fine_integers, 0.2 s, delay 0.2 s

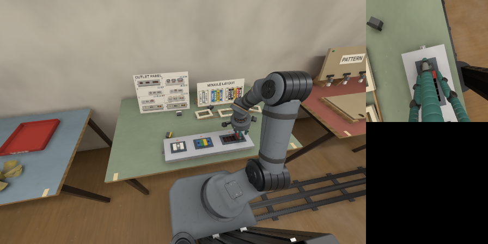R 380 -292 84, 0 -37 -93, -87 -47 18, 52. Base. Camera 15 156 761, 62 -11 -78, -17 -99 0
38045,-29190,8379,24267,-13995,2687,5170,0,0,0

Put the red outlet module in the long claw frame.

38069,-29099,7672,24341,-14042,2647,4583,2,1,1
